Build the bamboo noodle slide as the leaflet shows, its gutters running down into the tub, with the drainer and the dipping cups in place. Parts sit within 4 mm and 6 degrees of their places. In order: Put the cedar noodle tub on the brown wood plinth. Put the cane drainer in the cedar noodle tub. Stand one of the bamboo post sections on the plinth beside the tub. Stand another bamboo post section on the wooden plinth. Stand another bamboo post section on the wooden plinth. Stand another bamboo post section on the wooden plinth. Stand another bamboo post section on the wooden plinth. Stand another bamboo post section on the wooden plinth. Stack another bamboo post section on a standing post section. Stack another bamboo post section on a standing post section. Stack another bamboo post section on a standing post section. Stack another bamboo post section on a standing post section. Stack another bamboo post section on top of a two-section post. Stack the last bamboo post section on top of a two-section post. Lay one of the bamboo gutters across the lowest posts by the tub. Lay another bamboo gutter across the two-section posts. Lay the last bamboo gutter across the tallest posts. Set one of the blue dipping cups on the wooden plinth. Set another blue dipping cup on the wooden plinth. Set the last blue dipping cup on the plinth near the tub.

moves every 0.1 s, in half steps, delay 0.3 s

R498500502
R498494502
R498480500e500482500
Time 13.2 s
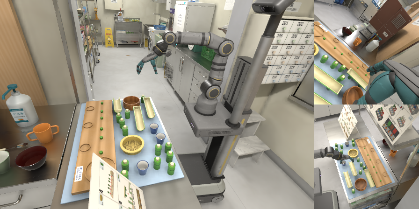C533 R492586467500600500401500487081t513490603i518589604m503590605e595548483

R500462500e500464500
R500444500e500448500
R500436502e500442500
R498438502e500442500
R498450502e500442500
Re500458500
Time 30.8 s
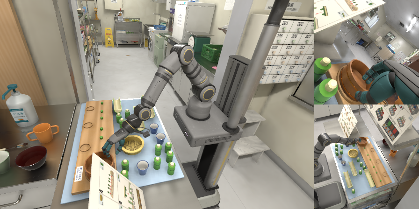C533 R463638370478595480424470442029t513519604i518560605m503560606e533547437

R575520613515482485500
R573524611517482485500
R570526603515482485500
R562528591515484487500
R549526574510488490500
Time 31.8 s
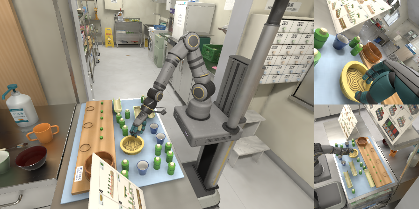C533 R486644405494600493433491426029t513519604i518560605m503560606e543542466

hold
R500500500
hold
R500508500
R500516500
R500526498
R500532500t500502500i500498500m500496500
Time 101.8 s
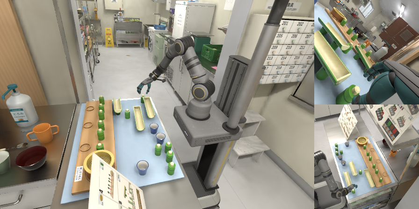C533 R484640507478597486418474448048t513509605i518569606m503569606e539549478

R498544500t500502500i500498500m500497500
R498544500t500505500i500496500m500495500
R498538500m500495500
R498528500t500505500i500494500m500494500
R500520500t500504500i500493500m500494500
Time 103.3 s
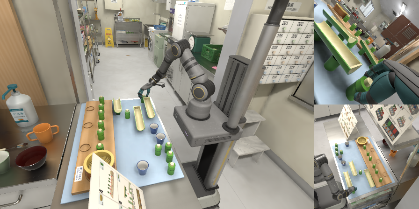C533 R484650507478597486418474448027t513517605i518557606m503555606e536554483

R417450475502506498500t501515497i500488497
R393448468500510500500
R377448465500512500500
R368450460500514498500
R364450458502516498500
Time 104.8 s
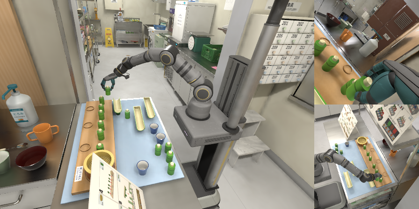C533 R424627490480598492408478466025t513518605i519556606m503554605e520560467

hold
hold
R498500500
hold
hold
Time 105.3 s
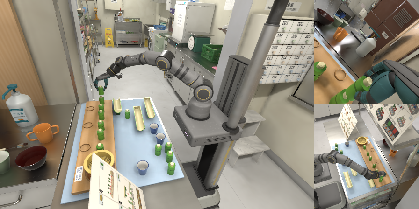C533 R416626488480598493407478470025t513518605i519556606m503554605e515567466

R496508500498500498500
R494516500494498496500
R494522500
R496522500
R500522500
R500520500
R500520502
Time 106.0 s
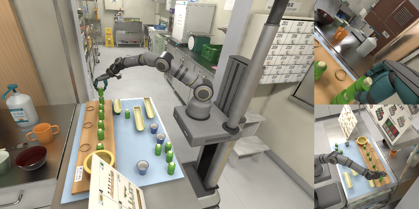C533 R415629488481598491407479469025t513518605i519556606m503554605e514570467

R500516502
hold
R500504500
hold
hold
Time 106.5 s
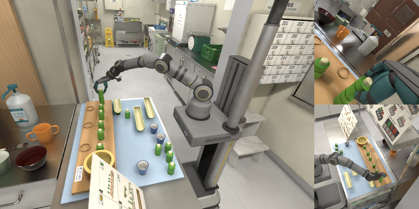C533 R415633488482598490407479469025t513518605i519556606m503554605e513572467

Rt501508499i499494499m500499500
Rt500500501i500499500m500499500
Rt500499500i500501500m500501500
Rt500499500i500501500m500502500
R500500500t500499500i500502500m500503500
Rt500498500i500503500m500503500
Rt500492499i500511499m500510500
Rm500511500
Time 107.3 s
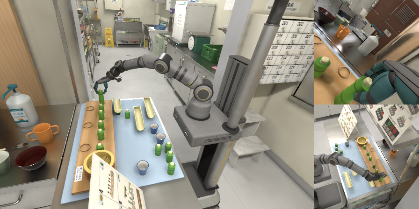C533 R415633488481598490407479469029t513515605i519558606m503556605e513572467

Rt500496500i499507499
Rm501504500
Rt500501500
hold
hold
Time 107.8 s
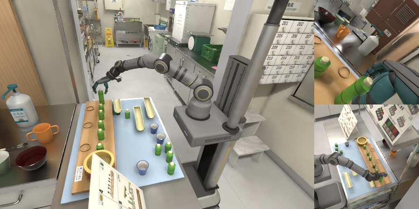C533 R415633488481598490407479469047t513509604i518569606m503568605e513572467

hold
R500478500t500499500m500501500
R502456496
R513436475500502500500e523450483
R530434447500506500500
R550446416500512500500
R567464393500520500500
R581482379500530500500
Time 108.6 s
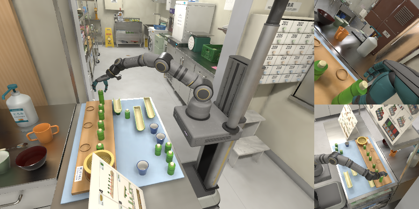C533 R415628487481598490407479470047t513509604i518569605m504569605e514569466

R589494376500538500500
R597504376500544500500
R599510380502546500500
R595512392502544500500
R586514405502538498500e574466453
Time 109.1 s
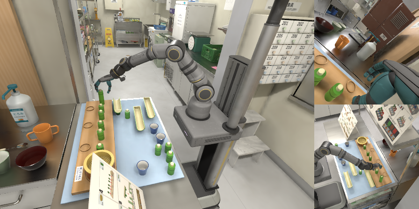C533 R427621468479597493404478484048t513509604i518569605m504569605e528549454

R580514413502536500500e562476451
R586518409502538500500e560482456
R594518402500544500500
R602520396500548500500
R608522394502548500500
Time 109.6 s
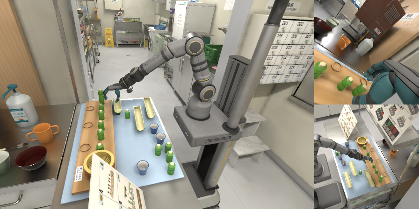C533 R446623445477597501404477513048t513509604i518569605m504569605e548538442

R610522394502548500500
R612522397504548500500
R614522397504550498500
R614524399504550498500
R616526399502550498500
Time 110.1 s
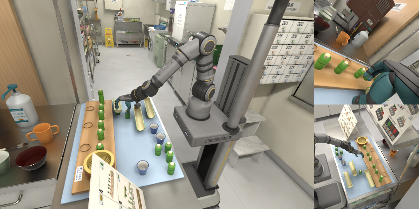C533 R463626427477597507411476539048t513509604i518569605m504569605e554537439

R616528401502550500500
R618530401502548498500
R616532405502548498500
R610534412502546498500
R599536424502542498500
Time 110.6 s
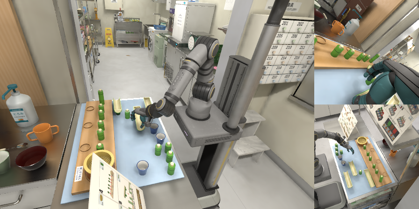C533 R486630408481597516429475565048t513509604i518569605m504569605e555540429

R581538441500536498500
R558538458500528498500
R535528475
hold
hold
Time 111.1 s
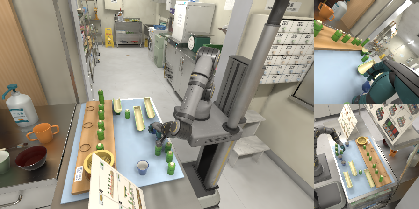C533 R508637391487596523453474584048t513509604i518569605m504569605e554548412

hold
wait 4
R496500504
hold
hold
hold
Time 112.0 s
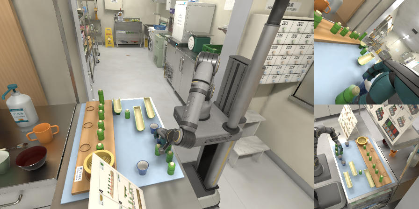C533 R511640388489597524457474586048t513509604i518569605m504569605e553550410

R500500502
R502508502
R502520500
R502532500
R500540500t500503500i500497500m500497500
R500542502t500505500i500495500m500495500
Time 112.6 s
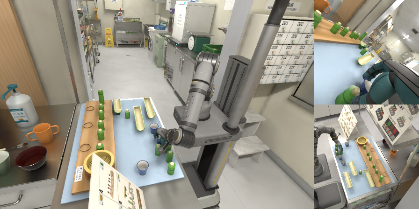C533 R511640388489597523457474586048t513509604i518569605m504569605e553550410

R500538502t500505500i500495500m500495500
R498530502t500505500i500495500m500495500
R498520502t500504500i500495500m500495500
Rt500504500i500495500m500495500
Rt500504500i500495500m500495500
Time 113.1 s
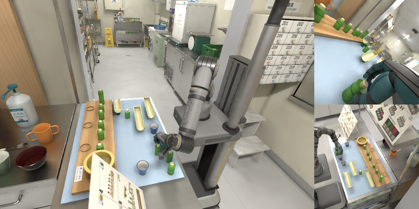C533 R511648388489597524457474586040t513513604i518565605m504565605e552554407

Rt500499500i500495500m500495500
Ri500499500m500495500
Rm500495500
Rt500504500i500497500m500500499
R498496502t500509499i500494499m500500499
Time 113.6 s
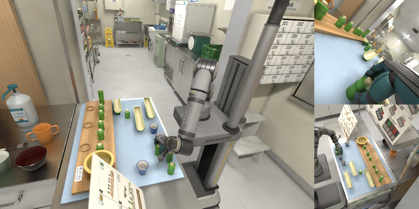C533 R511650388489597524457474586030t513516605i518559606m504558605e552555406

R496482506
R488464511m500498499
R463452526t501509498i500494498m500497499
R438450543500498502500t501510498i500493498
R411454560500492500500t501511498i499492498m500496499
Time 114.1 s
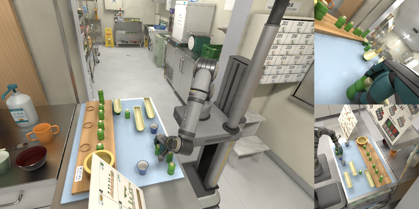C533 R511650388489597523457474586028t512517605i518557606m504556605e552555406

R397458572498488500500
R387462579498484500500t502511498
R382464583498482500500t502512498i500492498
R380466585498480500500t502513498i500491498
R380468585500480500500t501515497i500490498
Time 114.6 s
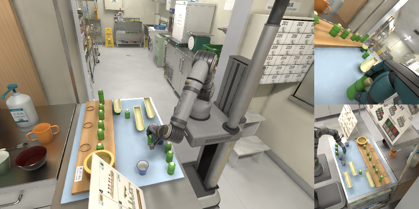C533 R499641396488597523454474585027t512517604i518557605m504555605e550549413

R380470585498480500500
R380472585500480500500i499490497
R380472585498480500500
R378472585498480500500
R378472585498480500500
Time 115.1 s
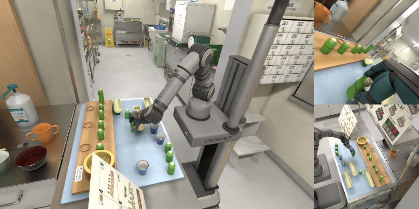C533 R476635412486597520444476579026t513517605i518557606m504555605e546545422

R378474585498480500500
R378476585498480500500
R380478583498480500500
R387480579500482500500
R397484572500484502500
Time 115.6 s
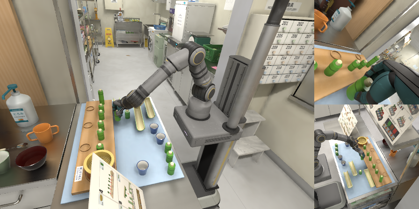C533 R453629428485597517434477571026t513517605i517557605m504555605e540546428

R413490560500486502500
R432496547498488502500
R457498530
R477500515
hold
